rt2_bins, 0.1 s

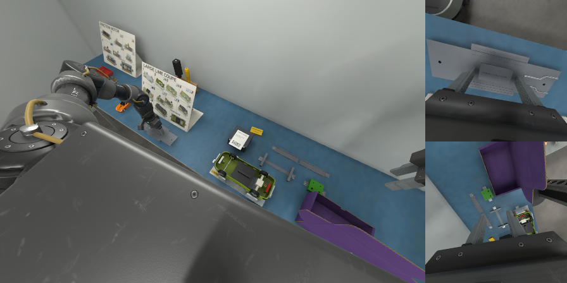R 431 -379 1220, 0 0 -100, -95 31 0, 45. L 410 584 848, -1 -1 -100, 11 99 -1, 88. Base. Camera 110 29 1617, 44 22 -87, 45 -89 0

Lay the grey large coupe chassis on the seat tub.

0 128 128 128 128 128 128 151 129 128 127 128 128 128 50 128 128 128
